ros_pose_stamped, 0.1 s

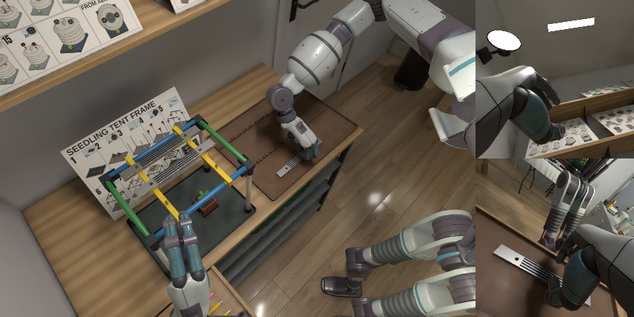R 339 -393 43, -3 3 -100, -72 69 4, 18, tips 24 31 133, 25 85 135, 8 54 93. L 658 95 465, 33 -93 17, 6 -16 -99, 40, tips 21 -28 153, 34 -88 154, 9 -88 154. Base. Camera 532 303 1003, 4 -57 -82, -100 -6 -1
right_pose: {position: {x: 0.3391, y: -0.3932, z: 0.0434}, orientation: {x: 0.391, y: -0.920, z: -0.018, w: 0.008}}
right_gripper: {position: 0.0184}
right_thumb: {thumb_x: 0.0242, thumb_y: 0.0309, thumb_z: 0.1334}
right_index: {index_x: 0.0253, index_y: 0.0852, index_z: 0.1350}
right_middle: {middle_x: 0.0083, middle_y: 0.0543, middle_z: 0.0930}
left_pose: {position: {x: 0.6578, y: 0.0945, z: 0.4654}, orientation: {x: -0.109, y: 0.636, z: -0.752, w: 0.131}}
left_gripper: {position: 0.0404}
left_thumb: {thumb_x: 0.0212, thumb_y: -0.0277, thumb_z: 0.1530}
left_index: {index_x: 0.0340, index_y: -0.0885, index_z: 0.1545}
left_middle: {middle_x: 0.0088, middle_y: -0.0885, middle_z: 0.1542}
base: {forward: 0.0000, left: 0.0000, turn_left: 0.000}

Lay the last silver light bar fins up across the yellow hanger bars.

right_pose: {position: {x: 0.3391, y: -0.3932, z: 0.0384}, orientation: {x: 0.390, y: -0.920, z: -0.018, w: 0.008}}
right_gripper: {position: 0.0182}
right_thumb: {thumb_x: 0.0242, thumb_y: 0.0314, thumb_z: 0.1326}
right_index: {index_x: 0.0249, index_y: 0.0853, index_z: 0.1351}
right_middle: {middle_x: 0.0083, middle_y: 0.0543, middle_z: 0.0931}
left_pose: {position: {x: 0.6581, y: 0.0943, z: 0.4653}, orientation: {x: -0.109, y: 0.636, z: -0.752, w: 0.131}}
left_gripper: {position: 0.0406}
left_thumb: {thumb_x: 0.0210, thumb_y: -0.0279, thumb_z: 0.1530}
left_middle: {middle_x: 0.0088, middle_y: -0.0892, middle_z: 0.1542}
base: {forward: -0.0001, left: 0.0001, turn_left: 0.000}
